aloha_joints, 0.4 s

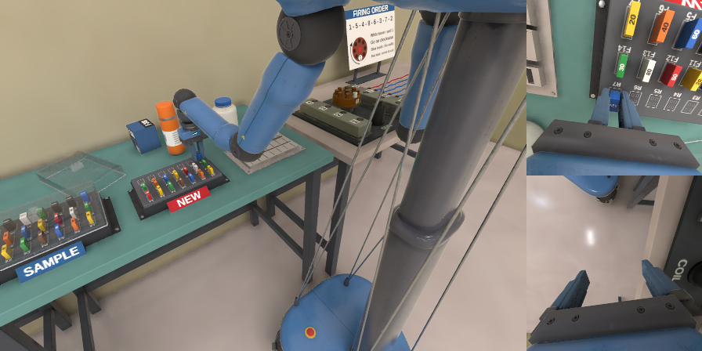R joints 69 3 111 0 -114 7, 212 -554 48, 0 0 -100, 97 24 0, 94. L joints 9 28 78 0 -106 -9, 593 301 65, 1 0 -100, 0 100 0, 20. Torso joints 830. Base. Camera -300 568 614, 68 -42 -60, -56 -82 -6
[0.164, 0.491, 1.369, -0.002, -1.854, -0.165, 0.21, 1.203, 0.060, 1.929, 0.004, -1.991, 0.130, 1.00, 0.830, 0.000, 0.000, 0.000]

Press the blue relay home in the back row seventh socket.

[0.164, 0.497, 1.377, -0.001, -1.870, -0.164, 0.27, 1.203, 0.060, 1.928, 0.004, -1.990, 0.130, 1.00, 0.830, 0.000, 0.000, 0.000]
